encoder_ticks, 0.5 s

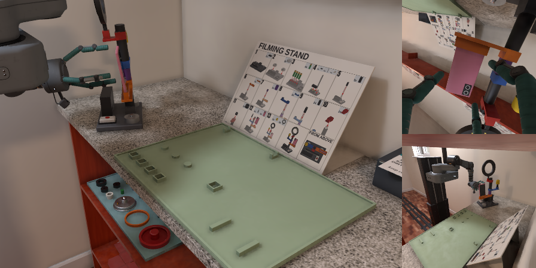R joints -30 -69 96 82 -94 119 83, 405 267 1087, 89 -44 10, 33 48 -81, 113. Torso joints 978. Camera -2 -810 1386, 52 74 -43, 82 -57 -1
1703,1260,3144,2982,974,3402,2998,113,978

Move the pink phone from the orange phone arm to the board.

1745,1266,3142,3011,931,3392,3022,113,978
